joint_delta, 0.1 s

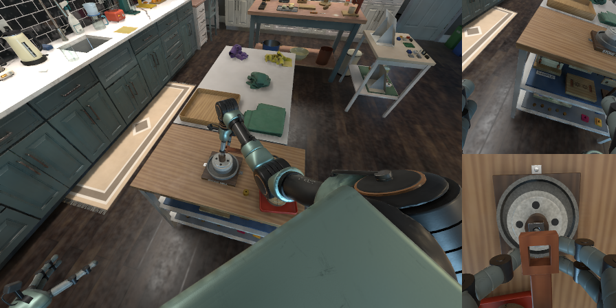R joints 35 7 65 8 -98 41, 605 -285 187, 4 4 -100, 72 -69 0, 31, tips 0 -24 145, 12 24 146, -12 24 147. L joints -30 54 95 128 -32 8, 432 367 179, 65 -57 -50, -56 -81 18, 126, tips 0 75 145, 12 -74 147, -12 -74 147. Torso joints 887. Base. Head -30 52. Camera 119 -36 841, 53 -31 -79, -50 -87 0

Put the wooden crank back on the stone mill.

R512483466484522503485t500531485i500473490m500472489 L499501501501501500500 B500500500
